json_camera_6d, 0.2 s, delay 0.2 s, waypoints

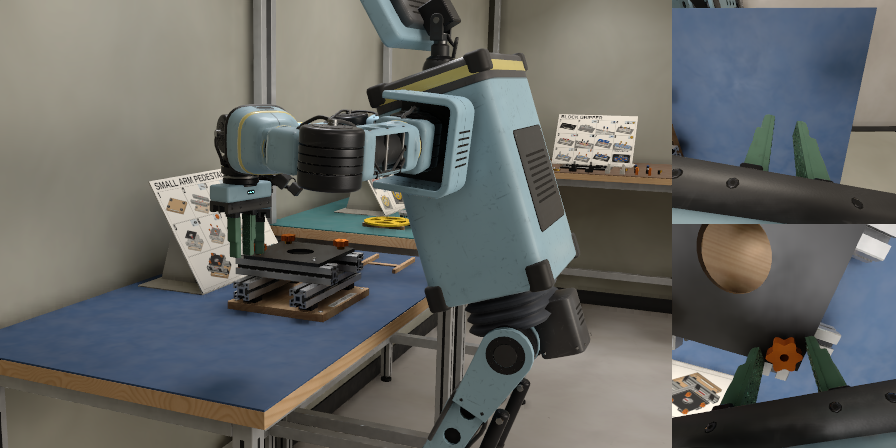R -174 50 1918, -1 98 17, 13 17 -98, 46. L -170 46 1522, -1 98 17, -62 13 -77, 22. Base. Camera 525, 1 -98 -17
{"right": {"position": [-0.174, 0.050, 1.918], "rotation": [0.992, -0.013, 0.126, 0.126, 0.174, -0.977], "gripper": 0.046}, "left": {"position": [-0.170, 0.046, 1.522], "rotation": [0.786, 0.114, -0.608, -0.619, 0.132, -0.774], "gripper": 0.022}, "base": [0.000, 0.000, 0.000]}

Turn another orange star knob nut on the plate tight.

{"right": {"position": [-0.174, 0.049, 1.918], "rotation": [0.911, -0.064, 0.408, 0.413, 0.162, -0.896], "gripper": 0.000}, "left": {"position": [-0.171, 0.046, 1.522], "rotation": [0.791, 0.111, -0.602, -0.612, 0.131, -0.780], "gripper": 0.022}, "base": [0.000, 0.000, 0.000]}
